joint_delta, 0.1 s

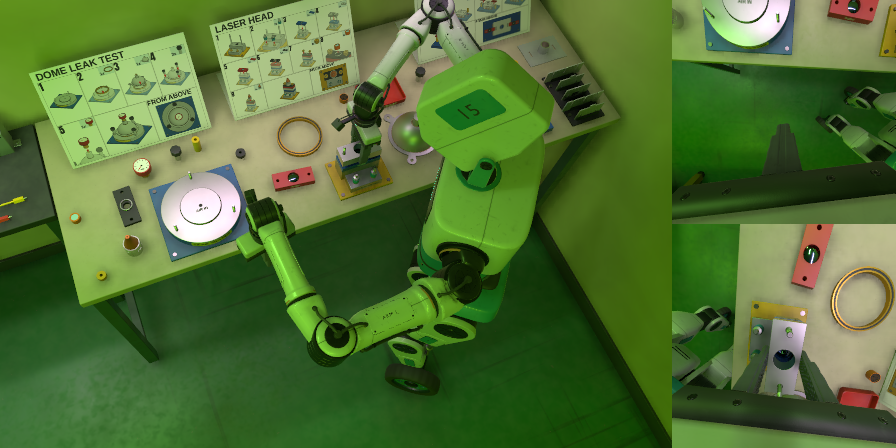R joints 100 49 -104 124 -88 81 -145, 367 -184 952, 1 0 -100, 63 -78 1, 50. L joints 107 47 -98 96 -78 93 8, 482 247 1047, 0 0 -100, -63 -77 0, 0. Torso joints 398. Base. Camera 222 772 2506, 8 -42 -91, -95 -29 5

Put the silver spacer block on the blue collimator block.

R497498488501490489504512 L501500501500501501500501 T499 B500500500
